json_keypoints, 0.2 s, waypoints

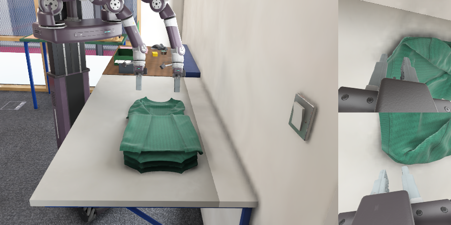R 321 145 78, 23 -25 -94, 62 -70 34, 28. L 485 287 74, 24 -26 -94, 63 -69 35, 28. Base. Camera 1416 -948 632, -57 71 -41, 77 64 5
{"right": {"points": [293.4, 174.9, 190.6, 306.3, 161.8, 69.6, 336.1, 128.2, 85.8]}, "left": {"points": [456.6, 318.5, 186.0, 500.6, 270.7, 82.2, 470.3, 304.0, 65.2]}, "base": [0.0, 0.0, 0.000]}

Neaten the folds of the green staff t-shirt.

{"right": {"points": [299.2, 168.4, 213.1, 307.0, 160.4, 91.3, 337.4, 126.1, 104.8]}, "left": {"points": [462.1, 312.9, 209.3, 501.7, 269.5, 102.0, 470.8, 303.5, 87.6]}, "base": [-0.1, 0.1, 0.000]}
